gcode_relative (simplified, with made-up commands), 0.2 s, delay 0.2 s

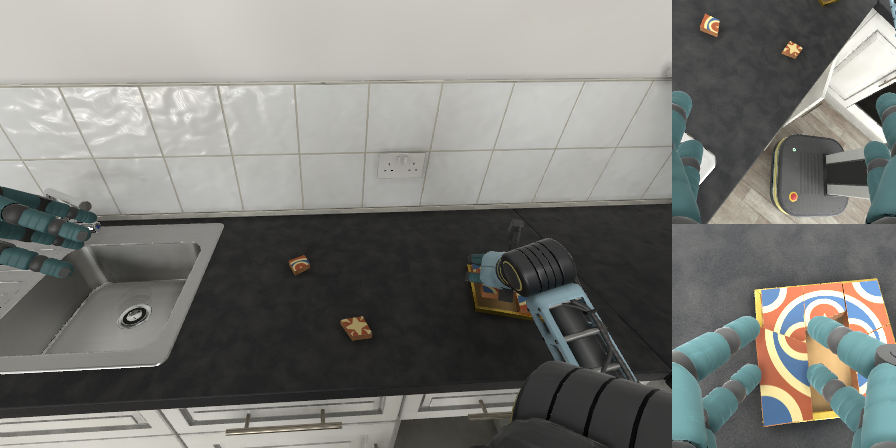R 290 -590 71, 41 -57 -71, -82 -58 0, 29, tips 19 -23 131, 19 23 131, -19 24 131, -19 -24 131. L 518 22 310, -21 -75 -63, -94 -3 34, 112, tips 19 66 131, 19 -66 131, -19 -66 131, -19 66 131. Base. Camera 123 -54 520, 65 -49 -58, -60 -80 0

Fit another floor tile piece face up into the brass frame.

T1 G91 G1 X-0.1 Y0.2 Z-0.5 A0.0 B0.0 C0.0 S28.9
T1 M100 (middle) 0.0 -1.0 0.0
T1 M100 (ring) 0.0 0.6 -0.9
